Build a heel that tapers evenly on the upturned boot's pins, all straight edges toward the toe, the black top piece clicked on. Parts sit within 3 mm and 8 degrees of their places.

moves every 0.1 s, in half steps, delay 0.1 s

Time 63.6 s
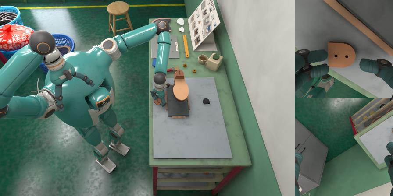C554 R430667373516598489559500581126t500425646i512574647m488574647e366652353 L514801460499600502555502417043t500531629i512470630m488471630e519701520

hold
L500500500
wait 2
L497506503501496501500
L493512504501494501500
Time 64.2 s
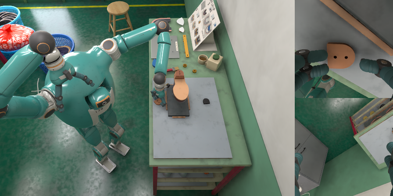C554 R430667373516598489559500581126t500425646i512574647m488574647e366652353 L514802460499600502554502416043t500531629i512470630m488471630e519701520

L494516503
L499516501
L500510500
hold
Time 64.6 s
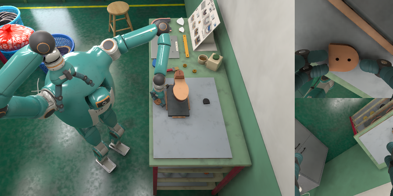C554 R430667373516598489559500581126t500425646i512574647m488574647e366652353 L513805461499600502557502418043t500531629i512470630m488471630e519703519

hold
Lt500495500i500504500m500504500
Li500505500m500505500
Lt500495500i500505500
Lt500499500i500501500m500501500
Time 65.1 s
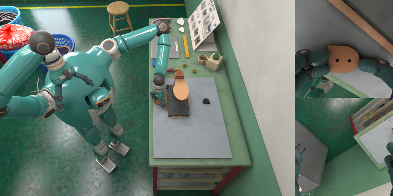C554 R430667373516598489559500581126t500425646i512574647m488574647e366652353 L513805461499600502557502418039t500528629i512472630m488473630e520703519

Lt500497498i500502499m500502499
hold
L501500501m500503499
Lt500496499
hold
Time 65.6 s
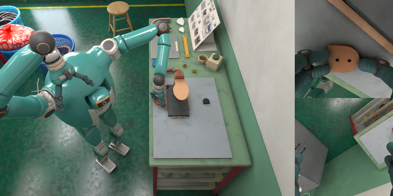C554 R430667373516598489559500581126t500425646i512574647m488574647e366652353 L513805461499600502557503418038t500528629i512473630m488473630e519703519

hold
Lt500495498i500504499m500505499
L500496500
L497490500t500494498i500505499
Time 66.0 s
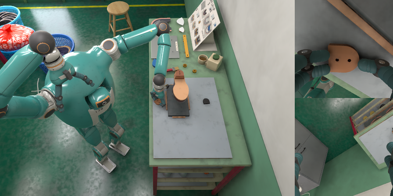C554 R430667373516598489559500581126t500425646i512574647m488574647e366652353 L513805461499600502557503418038t500528629i512473630m488473630e519703519

L494482500500498500500t500493498m500506498
L494466500500488500500
L492448500500474500500t500492497i500506498m500507498
L490428501500456500500e481464527
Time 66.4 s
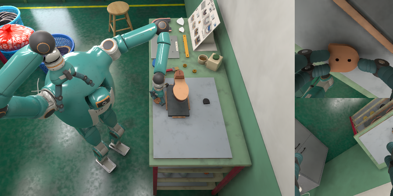C554 R430667373516598489559500581126t500425646i512574647m488574647e366652353 L512799461499600502562502422038t500528630i512473631m488473631e517699522

L489416503500440500500t500491496i500507498m500508497e476460532
L491412503499432501500e471462537
L497408503499430501500t500490495i500508497m500509496
L501412507501432501500
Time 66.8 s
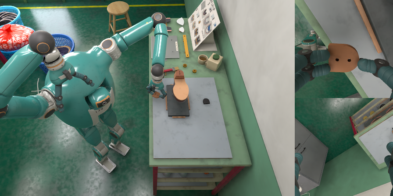C554 R430667374516598489559500581126t500425646i512574647m488574647e366652354 L510783461499600501587502451038t500528630i512473631m488473631e513693528

L508412509501432501500t500488495i500509497m500510496
L515412510500432500500
L524414513500432500500t500487494i500510496m500511495
L534418514500432500500
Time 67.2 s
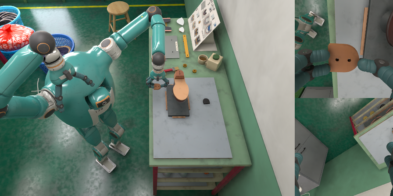C554 R430667373516598489559500581126t500425646i512574647m488574647e366652353 L512761463498600500600502507038t500528630i512473631m488473631e505687537

L544424516501432501500
L555434519501430501500
L564444522500432500500
L573456523500432500500
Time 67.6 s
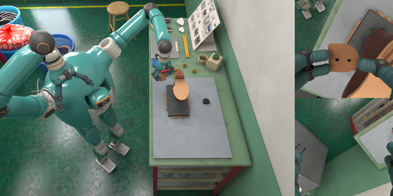C554 R430667373516598489559500581126t500425646i512574647m488574647e366652353 L521747467498600499586502551038t500528630i512473631m488473631e503686539

L580468525500432500500
L583484525500432500500e504496490
L585494526501432499500e507494487
L585504523501434499500e511498483
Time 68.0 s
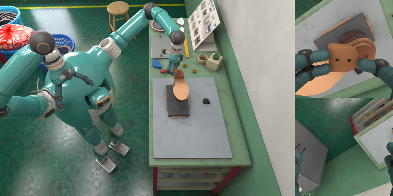C554 R430667373516598489559500581126t500425646i512574647m488574647e366652353 L537739472498600498549503587038t500528630i512473631m488473631e503686538

L578514522500440497500e513500482
L555518516500456497500
L532510510499472499500
L516506504500486500500
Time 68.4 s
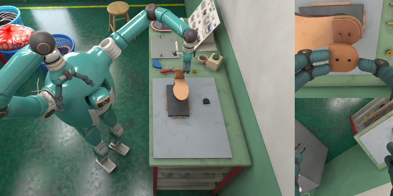C554 R430667373516598489559500581126t500425646i512574647m488574647e366653353 L554741477500600498507502600038t500528630i512473631m488473631e506685535

L504502501
hold
hold
hold
L484502498
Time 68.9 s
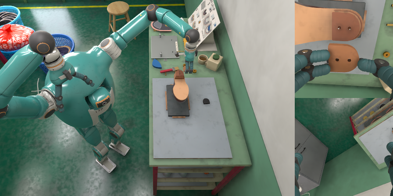C554 R430667373516598489559500581126t500425646i512574647m488574647e366653353 L555742477500600498501502600038t500528630i512473631m488473631e507686534

L469504500
L460506500500502500500
L460510500
L470514498
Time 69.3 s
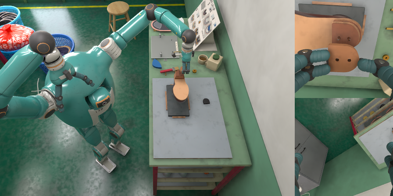C554 R430667373516598489559500581126t500425646i512574647m488574647e366653353 L550743477500600498502502600038t500528630i512473631m488473631e505686537

L483514500
L493510501
hold
L500500500
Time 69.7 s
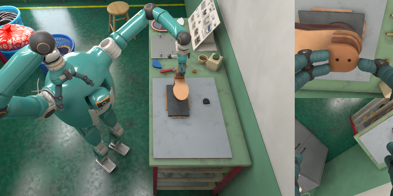C554 R430667373516598489559500581126t500425646i512574647m488574647e366653353 L545746477500600498502502600038t500528630i512473631m488473631e503687539

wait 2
L500502500
L500506500
L500508500
L500510500
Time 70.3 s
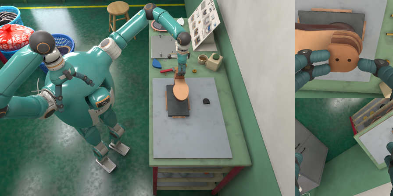C554 R430667373516598489559500581126t500425646i512574647m488574647e366653353 L545747477500600498502502600038t500528630i512473631m488473631e503687539

L500510500
L500510500
L500508500
L500508500
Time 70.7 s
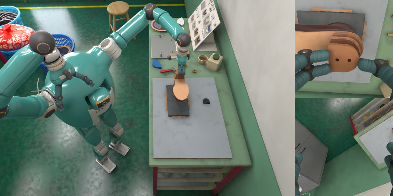C554 R430667373516598489559500581126t500425646i512574647m488574647e366653353 L545748477500600498502502600038t500528630i512473631m488473631e504687539

L500510500
L500510500
L500506500
hold
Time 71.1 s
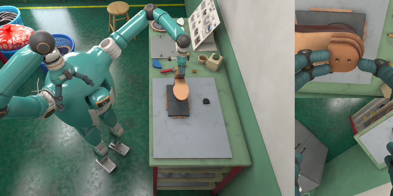C554 R430667373516598489559500581126t500425646i512574647m488574647e366653353 L545750477500600498502502600038t500528630i512473631m488473631e504688539

hold
Lt500493497i500505499m500506498
Lt500500501i500501500m500501500
Lt500502500i500498500m500498500
Lt500503500i500497500m500497500
Lt500504500i500496500m500496500
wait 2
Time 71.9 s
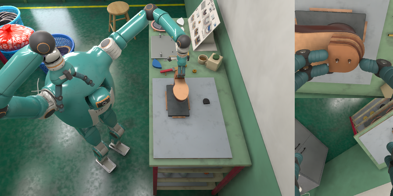C554 R430667373516598489559500581126t500425646i512574647m488574647e366653353 L545751477500600498502502600044t500531630i512470631m488470631e504688539

hold
L501490499
L506472497
L527466490
L562472478
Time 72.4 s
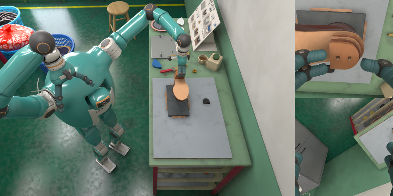C554 R430667373516598489559500581126t500425646i512574647m488574647e366653353 L546748477500600498502502600046t500532630i512469631m488470631e504687539

L586494468500498500500t500501501i500501500m500501500
L594520467t500498500i500503499m500503499e543496424
L589542468501496499500t500498499i500502500m500502500
L585556469500496497500i500502499m500503499
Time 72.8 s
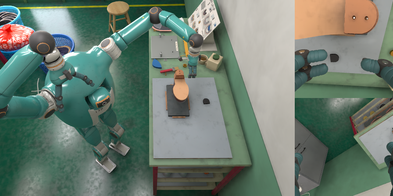C554 R430667373516598489559500581126t500425646i512574647m488574647e366653353 L562746471499600498501502600045t500532631i512470631m488470631e512686526

L577568472500496497500t500492497i500507498m500507498
L569576476500496497500t500499500i500501500m500499500
L561584479499496499500i500499501m500498501
L552590482500496500500
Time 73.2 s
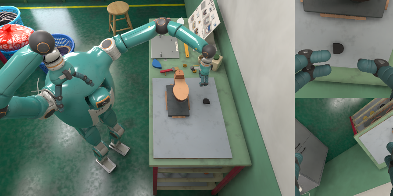C554 R430667373516598489559500581126t500425646i512574647m488574647e366653353 L580760465500600498498502600035t500527629i512475629m488475630e520693509

L544596485501494499500
L537600486
L530600490499496499500
L520598494499496499500
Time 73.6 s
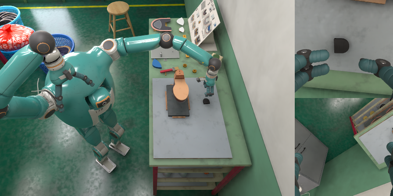C554 R430667373516598489559500581126t500425646i512574647m488574647e366653353 L591783461499600498494502600041t500530630i512472631m488472631e526712492

L511582497500496497500
L504556499
L503530500500498500500
hold
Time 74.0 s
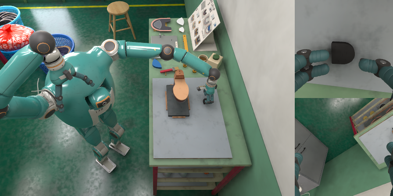C554 R430667373516598489559500581126t500425646i512574647m488574647e366653353 L593799460500600498492502600041t500530630i512472631m488472631e525722487

L500504500
hold
hold
hold
L504510499
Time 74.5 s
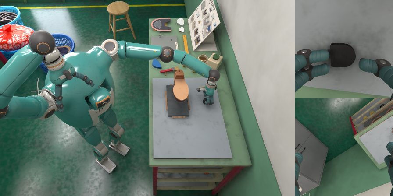C554 R430667373516598489559500581126t500425646i512574647m488574647e366653353 L593800461500600498491502600041t500530630i512472631m488472631e525723487

L506520497e493528470
L503524497e492528472
L501518501e494520483
L499512501e496512493
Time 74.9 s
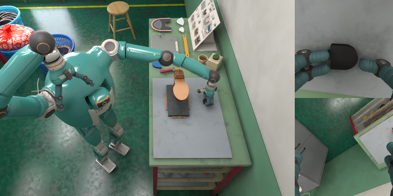C554 R430667373516598489559500581126t500425646i512574647m488574647e366653353 L594803460500600498491502600041t500530630i512472631m488472631e524727482

hold
hold
hold
Lt500494500i500505500m500505500
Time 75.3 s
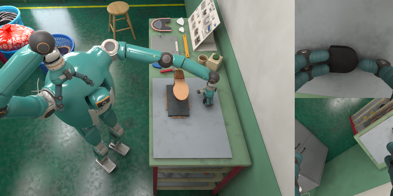C554 R430667373516598489559500581126t500425646i512574647m488574647e366652353 L594804460500600498491502600041t500530630i512472631m488472631e524729481

L501500501
L501500501500498500500i500505500m500505500
Lt500498499i500502499m500502499
Lt500498498
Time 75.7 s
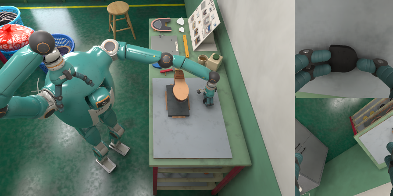C554 R430667373516598489559500581126t500425646i512574647m488574647e366652353 L594804460500600498491502600035t500527630i512475631m488474631e524729481

L500502500
hold
Lt500497499i500503499m500503499
hold
hold
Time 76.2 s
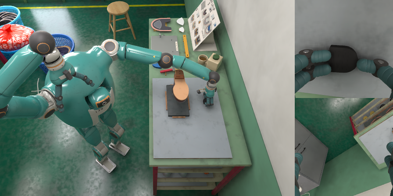C554 R430667373516598489559500581126t500425646i512574647m488574647e366653353 L594804460500600498490502600035t500527629i512475630m488474630e524729480

L500500500
L500496500t500496498i500504499m500504499
L500490500
L500478500t500494498m500505499
L497458500500502500500
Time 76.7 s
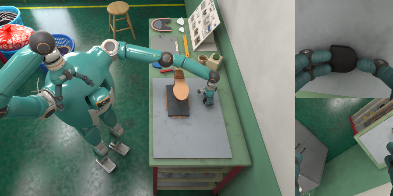C554 R430667373516598489559500581126t500425646i512574647m488574647e366653353 L594803460500600498490502600035t500527629i512475630m488475631e524728481

L494438500t500493497i500505498m500506498
L489418503500502500500
L482404507500504500500t500492497i500507498m500507498
L476398510
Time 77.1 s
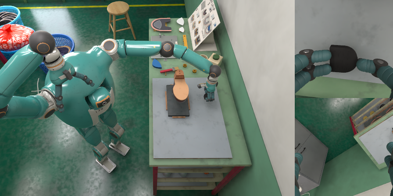C554 R430667373516598489559500581126t500425646i512574647m488574647e366653353 L592788461500600498492502600035t500526629i512475631m488475631e525715490

L469402511500502500500
L462406513500504500500t500490496i500508497m500508497
L456408515
L450412518500504503500t500489495i500509496m500509496
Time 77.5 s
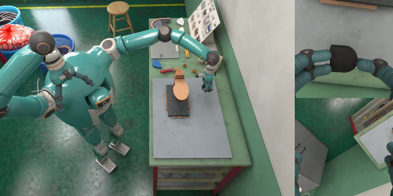C554 R430667373516598489559500581126t500425646i512574647m488574647e366653353 L585767463501600498495502600034t500526630i512475631m488475631e523699503

L442416521500504503500
L435424522500504500500
L428432524500504500500t500488495i500510496m500511496
L421444528
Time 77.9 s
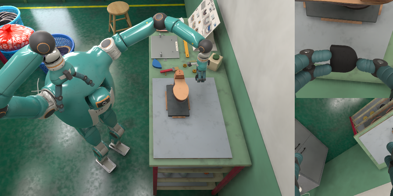C554 R430667373516598489559500581126t500425646i512574647m488574647e366653353 L571749468501600498498502600034t500526630i512475631m488475631e516688517

L415458531500504503500t500487493i500511495m500511495
L412484531
L416506529500504503500t500485493i500512495m500512495
L438518522
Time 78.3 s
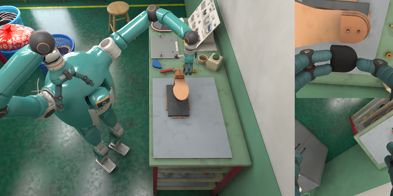C554 R430667373516598489559500581126t500425646i512574647m488574647e366653353 L552743475501600498500502600034t500526630i512476631m488475631e507685532

L463518511
L486512503t500484491i500513494m500513494
L497504500500500500500
hold
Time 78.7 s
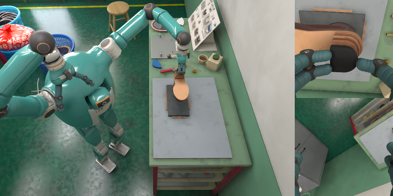C554 R430667373516598489559500581126t500425646i512574647m488574647e366653353 L545745477500600498501502600034t500526630i512475631m488475631e503687539

hold
hold
L500502500
L500506500500502500500
L500508500
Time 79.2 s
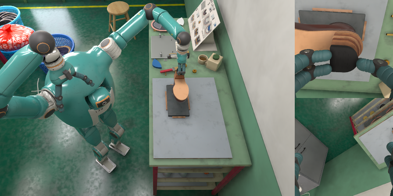C554 R430667373516598489559500581126t500425646i512574647m488574647e366653353 L545746477500600498502502600034t500526630i512475631m488475631e503687539

L500508500
L500508500
L500510500
L500510500
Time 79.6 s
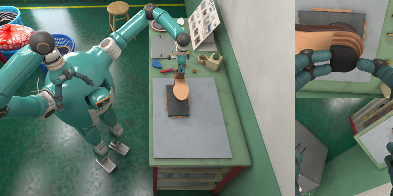C554 R430667373516598489559500581126t500425646i512574647m488574647e366653353 L545748477500600498502502600035t500526630i512475631m488475631e503687539

L500508500
L500500500
hold
hold
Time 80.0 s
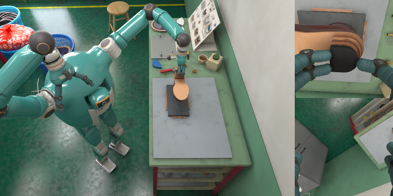C554 R430667373516598489559500581126t500425646i512574647m488574647e366653353 L545748477500600498502502600035t500527630i512475631m488475631e503688539

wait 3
L500502500
L500506500
L500510500
L500514500
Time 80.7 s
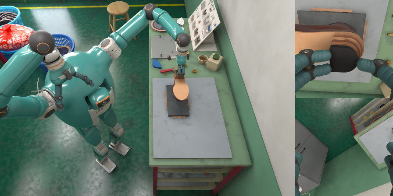C554 R430667373516598489559500581126t500425646i512574647m488574647e366652353 L545748477500600498502502600035t500527630i512475631m488475631e503688539

L500518500
L501522501
L501524501
L501528501
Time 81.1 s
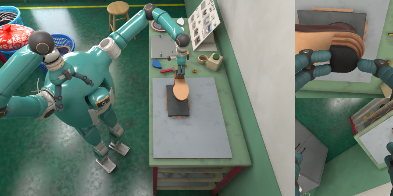C554 R429667373516598489559499581126t500425646i512574647m488574647e366652353 L545749477501600497502503600036t500527628i512475630m488475630e503688539

hold
hold
L501520501
L501512501
L501504501
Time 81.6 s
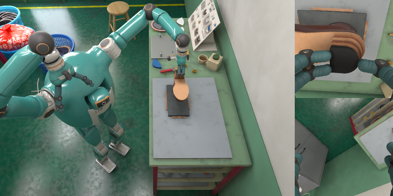C554 R429667373516598489559499581126t500425646i512574647m488574647e366653353 L545749476501600497502503600036t500528628i512475629m488475630e504688539

L501496501
L501496501
L500496500
hold
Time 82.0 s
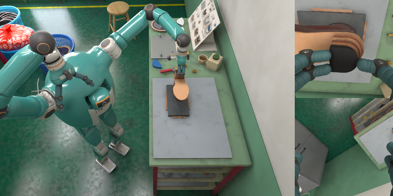C554 R430667373516598489559500581126t500425646i512574647m488574647e366653353 L545748477500600498502502600035t500527629i512475630m488474631e504688539

hold
Li500515494m500515494
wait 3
Lt500485493i500513494m500513494
Lt500494497i500505498m500506498
Lt500501500i500499500m500499500
Lt500502500i500498500m500498500
Lt500504500i500496500m500496500
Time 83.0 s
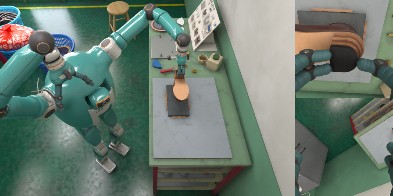C554 R430667373516598489559500581126t500425646i512574647m488574647e366652353 L545748477500600498502502600035t500527630i512475631m488475631e503688539

L499502501m500496500
hold
Lt500500499m500499499
L500500500t500501499i500499499m500499499
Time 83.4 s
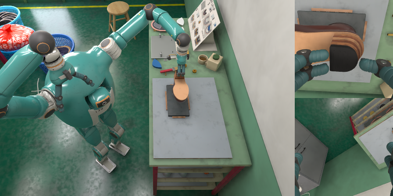C554 R430667373516598489559500581126t500425646i512574647m488574647e366653353 L545748477500600498502502600043t500531630i512471631m488471631e503688540

L500492500t500505504i500491508m500491508
L500478500t500509510i500489510m500490510
L497456500t500509509m500492508
L494436500t500506506
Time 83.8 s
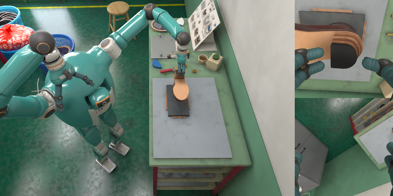C554 R430667373516598489559500581126t500425646i512574647m488574647e366653353 L545744477500600498502502600059t500537636i512462639m488462639e503687540

L486422500
L476416498
L475434500
L479462501
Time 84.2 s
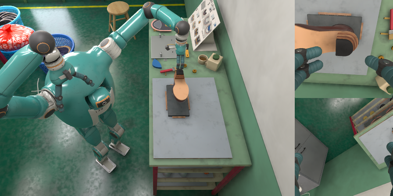C554 R430667373516598489559500581126t500425646i512574647m488574647e366653353 L541727477501600498502502600064t500541640i512460641m488460641e502685539

L487484501
hold
hold
hold
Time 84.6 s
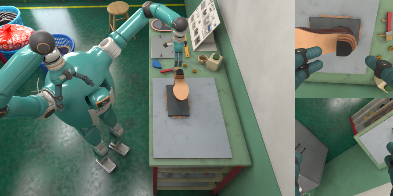C554 R430667373516598489559500581126t500425646i512574647m488574647e366653353 L539724477500600498502502600064t500541640i512460641m488460641e502684540

hold
hold
hold
hold
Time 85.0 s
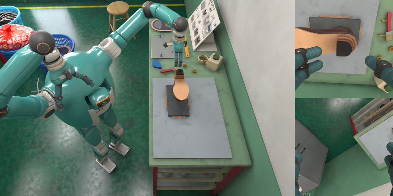C554 R430667373516598489559500581126t500425646i512574647m488574647e366653353 L539724477500600498502502600064t500541640i512460641m488460641e502684540

hold
hold
hold
hold
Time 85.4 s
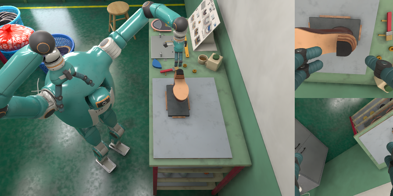C554 R430667373516598489559500581126t500425646i512574647m488574647e366653353 L539724477500600498502502600064t500541640i512460641m488460641e502684540

done
